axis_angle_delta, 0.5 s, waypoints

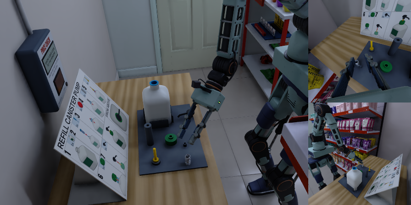R 559 204 109, 62 46 -64, 60 -80 0, 37. Camera 716 903 804, -6 -80 -60, -98 15 -10

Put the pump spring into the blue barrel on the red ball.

position: -0.6 2.4 -1.9; rotation: -0.02 0.02 1.00 2.2
